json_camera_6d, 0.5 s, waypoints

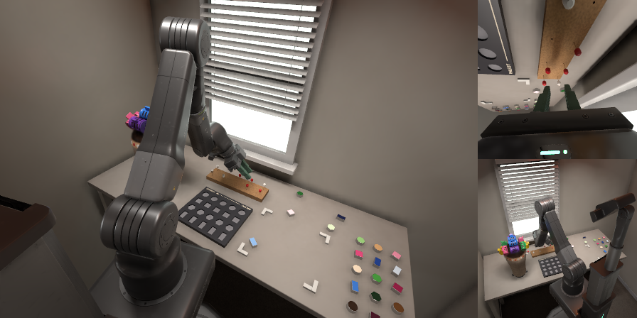R 39 60 945, 60 69 41, 17 -61 77, 28. Base. Camera 672, 6 -83 -56
{"arm": {"position": [0.039, 0.060, 0.945], "rotation": [-0.782, 0.392, 0.485, 0.170, -0.613, 0.771], "gripper": 0.028}, "base": [0.000, 0.000, 0.000]}

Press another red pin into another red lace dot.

{"arm": {"position": [0.056, 0.064, 0.978], "rotation": [-0.722, 0.537, 0.436, 0.090, -0.552, 0.829], "gripper": 0.028}, "base": [0.000, 0.000, 0.000]}
